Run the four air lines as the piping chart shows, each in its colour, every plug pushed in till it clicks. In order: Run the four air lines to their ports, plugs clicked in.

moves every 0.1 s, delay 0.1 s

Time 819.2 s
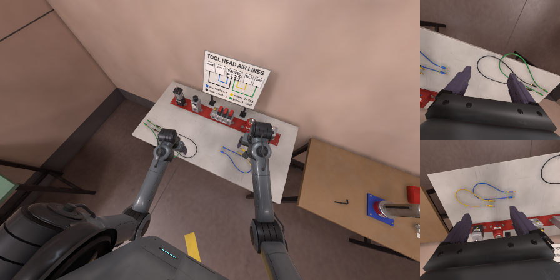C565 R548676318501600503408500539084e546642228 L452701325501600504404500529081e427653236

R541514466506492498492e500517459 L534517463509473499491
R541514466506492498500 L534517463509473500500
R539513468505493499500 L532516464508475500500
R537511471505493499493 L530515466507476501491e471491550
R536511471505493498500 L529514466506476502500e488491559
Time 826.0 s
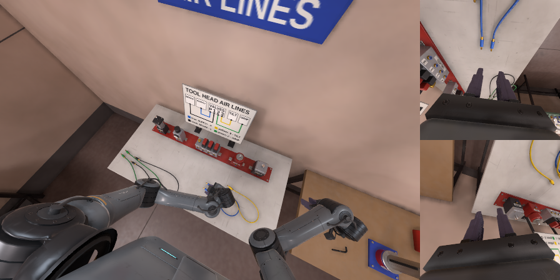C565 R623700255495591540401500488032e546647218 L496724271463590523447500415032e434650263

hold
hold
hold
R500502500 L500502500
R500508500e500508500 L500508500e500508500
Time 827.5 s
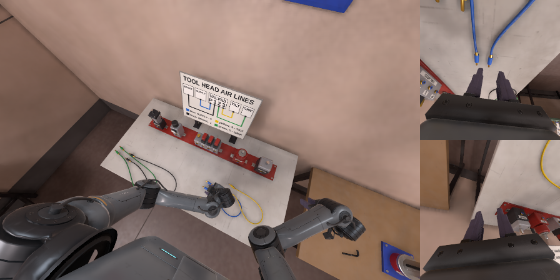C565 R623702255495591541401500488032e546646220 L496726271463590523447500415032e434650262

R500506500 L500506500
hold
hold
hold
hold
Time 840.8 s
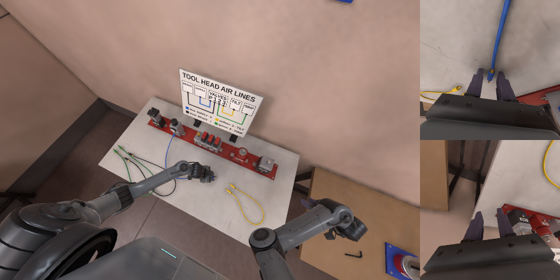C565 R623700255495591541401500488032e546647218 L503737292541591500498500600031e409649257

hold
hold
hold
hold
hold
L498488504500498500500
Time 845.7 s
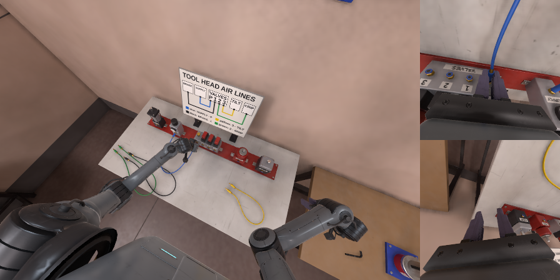C565 R623700255495591540401500488032e546647219 L474726343517592536410500543012e407648260

L508494517504500498500
L507494515
L505494512
L502497505502500499500
L499499499500500499500
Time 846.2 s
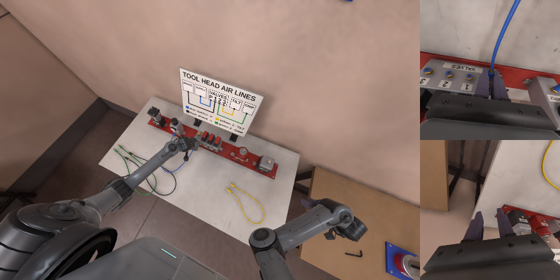C565 R623700255495591540401500488032e546647219 L474726344517592536410499543012e408647262

L499499497
L499500497500500500500
hold
hold
L499500499
L500500500500500500515
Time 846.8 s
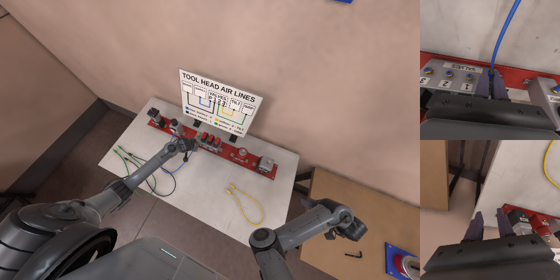C565 R623700255495591541401500488032e546647218 L474726344517592536410500543012e408648260

hold
hold
hold
hold
hold
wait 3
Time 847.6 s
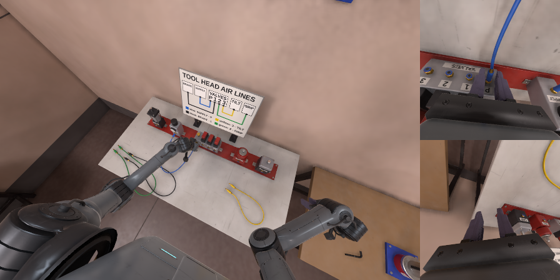C565 R623700255495591541401500488032e546647218 L474726344517592536410500543024e408648260

hold
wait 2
R503504493500494500500 L498488496
R506508485500487500500 L495475493500499500505
R508513476500480500500 L488468492500497500500
R510515472500476500500 L479467494500494500500
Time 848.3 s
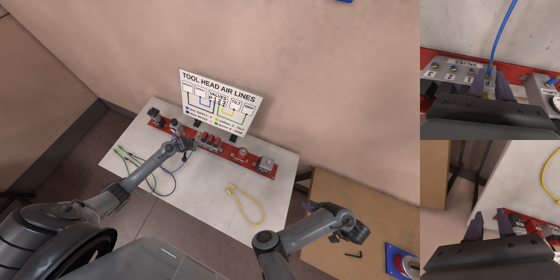C565 R625703251490591539403500475032e548648216 L472719342517592537409500542027e406648258

R511516469500474500500e517502488 L464472500500488500500
R512517467500473500500e516501489 L451480505500483500500
R511517469500474500500e516500490 L444484509500481500500
R510515472500477500500e516500490 L445485510500480500500
R508511479500483499500e512500492 L449486509500481501500
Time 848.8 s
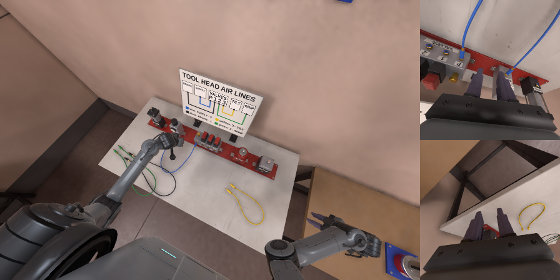C565 R630711235473591531424499435032e558648210 L451706343508591540402500519032e400648247

R506507486500489499500e507500495 L454488508500483501500
R503503493500494499500 L465491506500488500500
R501501498 L477494504500492500500
R501500500500500500500 L488497502500495501500
R500500500 L495499501
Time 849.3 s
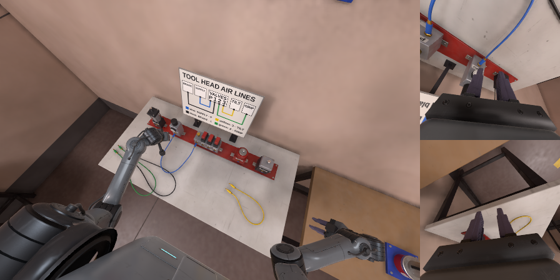C565 R633714228468591525438500421032e562648207 L429700347496591540400500491032e401648242

hold
hold
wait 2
B500505500
B500514500
B500524500
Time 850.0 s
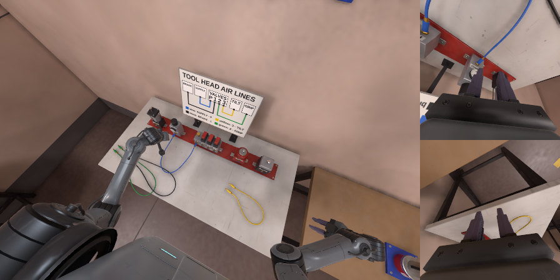C565 R633714228468591525438500421032e562648207 L429701347496591540400499490032e400648243

B500534500
B500543500
B500550500
B500555500
B500560500
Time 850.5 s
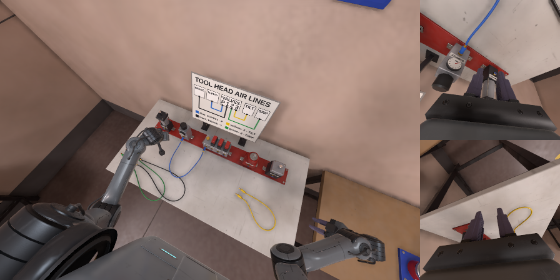C565 R633714228468591525438500421032e562648207 L429700347495591540400499490032e400648243

B500564501
B500566501
B500566500
B500565500
B500563500
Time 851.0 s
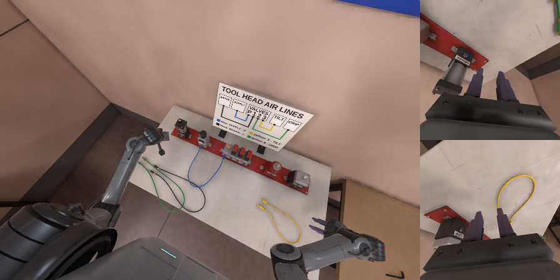C565 R633714228468591525438500421032e562648207 L428700347495591540400499490032e400648243

B500560500
B500554500
B500547500
B500539500
B500530500
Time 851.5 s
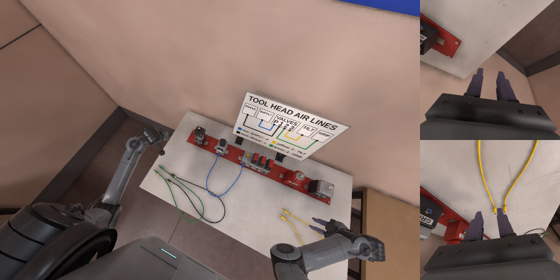C565 R632714228468591525438500421032e562648207 L428700347495591540400499490032e400648243

B500521500
B500512500
hold
hold
hold
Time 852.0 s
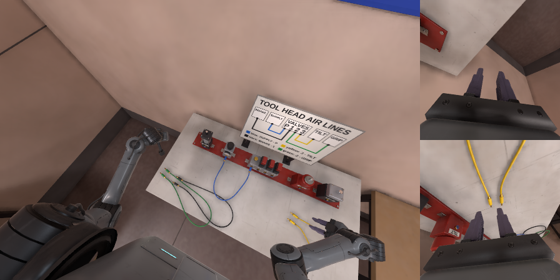C565 R632714228468591525438500421032e562648207 L428700347495591540400499490032e400648243

hold
hold
hold
hold
hold
R493510505
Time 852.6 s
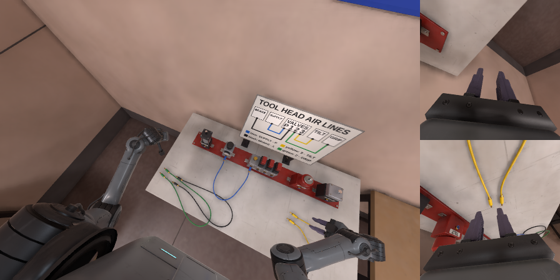C565 R633714228468591525438500421032e562648207 L428700347495591540400499490032e400648243

R485521511500501500500
R480529515
R481532515
R488529510
R495525504
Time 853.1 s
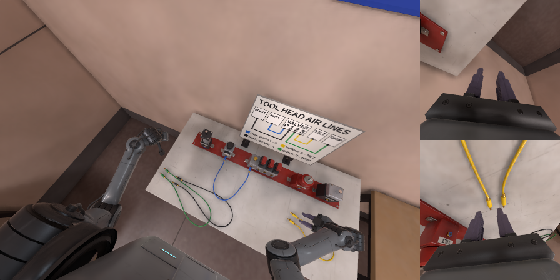C565 R625726234468591525438499422032e558648210 L428700347495591540400499490032e400648243

R499521501
R500518500500501500500
R500510500
R500503500
hold
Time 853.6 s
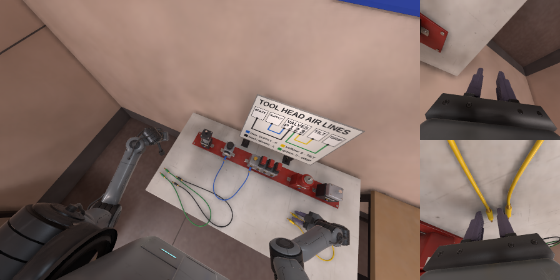C565 R624737235468591525437499422032e561647211 L428700347495591540400499490032e400648243

R500500500500500500468
hold
hold
hold
hold
hold
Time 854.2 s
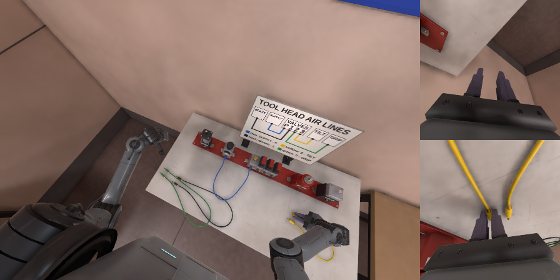C565 R624737235468591526437499422012e561647211 L428700347495591540400499490032e400648243

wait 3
Re497503494
hold
Re499502492
hold
Re503501491
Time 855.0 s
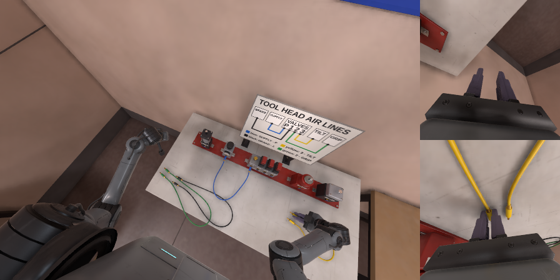C565 R624737235468591525437499422012e561648209 L428700347495591540400499490032e400648243

Re505501490
Re507501490
R500500500501500500500e508500490
Re510499490
Re512498489
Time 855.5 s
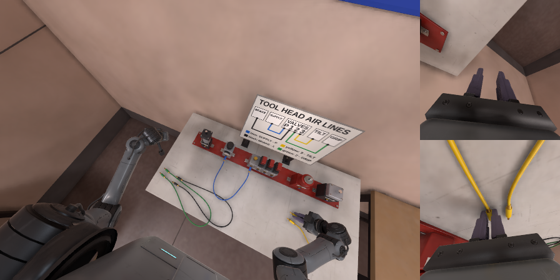C565 R624737235468591525437500422012e563649204 L428700347495591540400499490032e400648243

Re514498488
Re515497487
Re516496486
R500494501500501500500e511497491
R501481505500503500500
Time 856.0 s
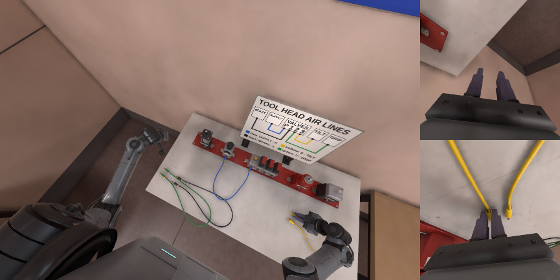C565 R624737235468591526437500422012e571647197 L428700347495591540400499490032e400648243

R502469510500506500500
R504461514501509501500
R505461516500515501500e481496541
R505468517499523501500 L501500500
R503477518500528501500
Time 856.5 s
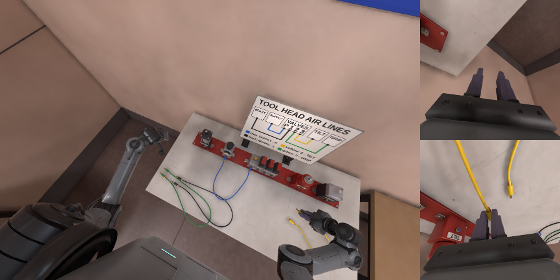C565 R626720240473591531425501433012e565647209 L429700347495591540400499490032e400648243

R505484516500529500500
R507488515500530500500
R506491515500530500500
R506492515500529500500
R506493514500529500500
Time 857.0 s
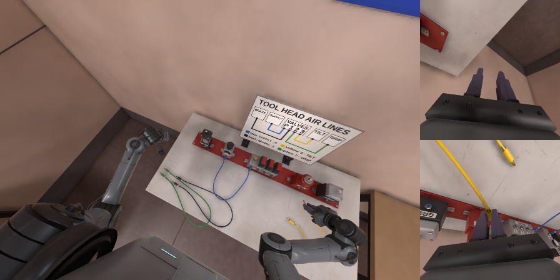C565 R629711249493591540401500483012e551648215 L429700347495591540400499490032e400648243

R506493513501529499500
R505493512501527499500
R504495510500522500500
R504496507500516500500
R503497504500510499500
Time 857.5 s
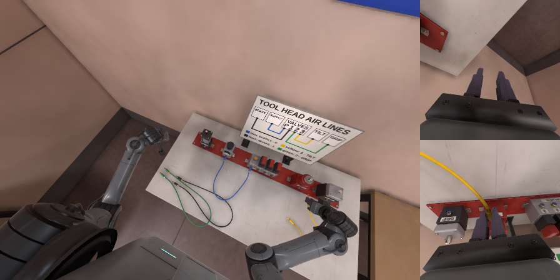C565 R632708256513591538406499534012e541651206 L428700347495591540400499490032e400648243

R501499501500505499500
R500500500
hold
hold
hold
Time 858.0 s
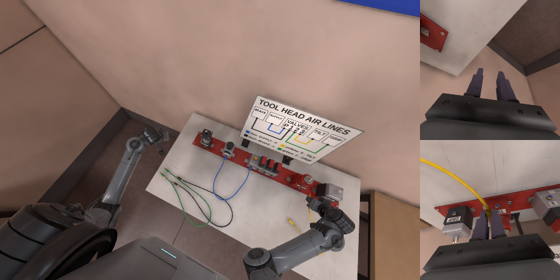C565 R633707257518591537410500543012e540652203 L429700347495591540400499490032e400648243

hold
hold
hold
hold
hold
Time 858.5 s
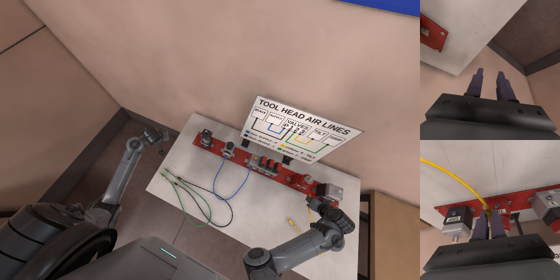C565 R633707257518591537410500543012e540652203 L429700347495591540400499490032e400648243

hold
hold
hold
hold
hold
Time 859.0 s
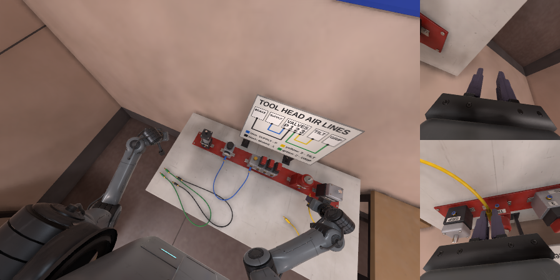C565 R633707257518591537410500543012e540652203 L429700347495591540400499490032e400648243

R497511502
R493522504
R492528506
R493528506
R495524506
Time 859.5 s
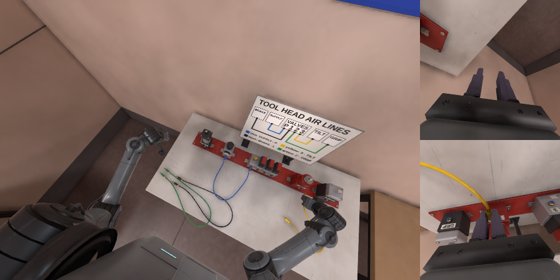C565 R630715259518591537410500543012e541652200 L428700347495591540400499490032e400648243

R497520506
R500515505
R502509505
R502504505
R501502505500500501500
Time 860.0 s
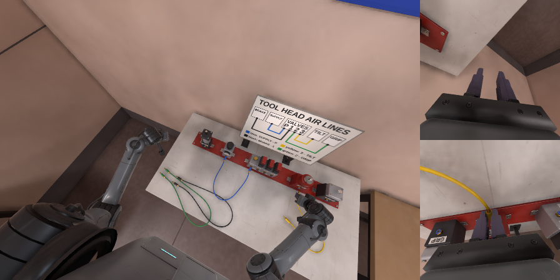C565 R629725262518591537410500543012e544653199 L429700347495591540400499490032e400648243

R502501505
R503500504
R502500504
R502500505
R503500506
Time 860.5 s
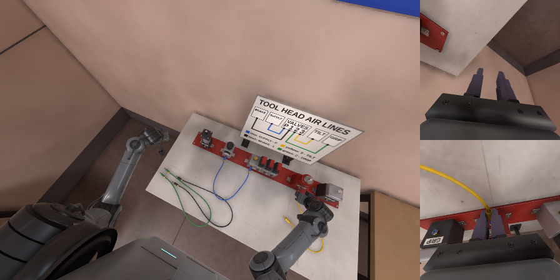C565 R630726265517591537410499543012e546652200 L429700347495591540400499490032e400648243

R504499508
R506498512501500499500
R507497515502500499500
R507496515503500498500
R508494517504500498500
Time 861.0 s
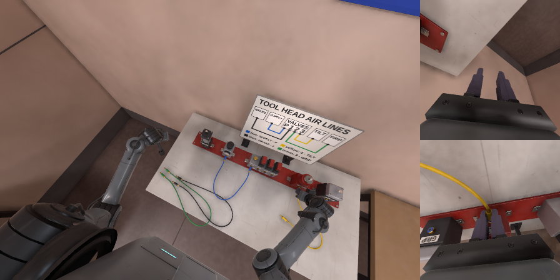C565 R632726268517592537410499543012e549652202 L428701347495591540400499490032e400648243

R507494515
hold
R503497506502500498500
R500499499501500499500
R499499498
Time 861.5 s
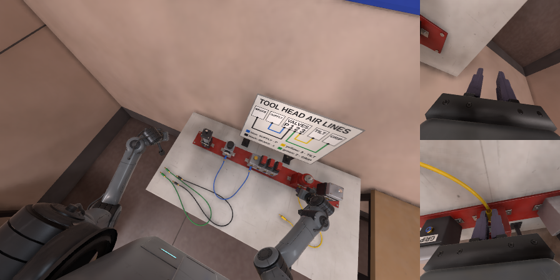C565 R632726269517591537410499543012e550651203 L428701347495591540400499490032e400648243

R499500498
R499500498500500500500
hold
hold
R500500499
R500500500499500500515
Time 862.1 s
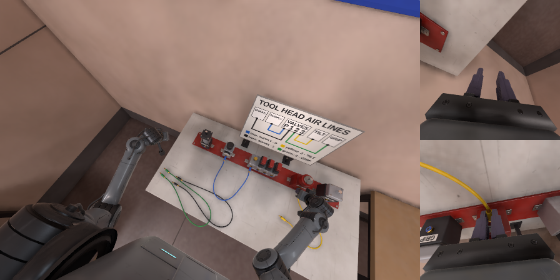C565 R632726269517591538410499543012e549652202 L429700347495591540400499490032e400648243

R500500501
R500500500500500500500
hold
hold
hold
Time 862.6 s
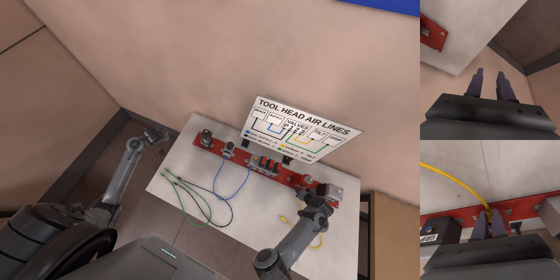C565 R632726269517591537410500543021e549652202 L429700347495591540400499490032e400648243

hold
hold
R498487496500500500503
R496474491500498500505
R496470481500492500500e484501503
R497473473500485500500
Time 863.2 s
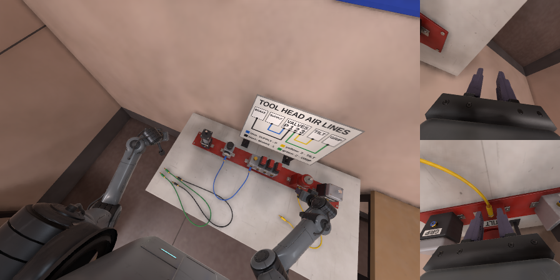C565 R631720267517591537409500542032e546652201 L429700347495591540400499490032e400648243

R499484467500477500500
R500496464499472501500
R501501463499470501500
R502502464500469500500
R501503464500469500500
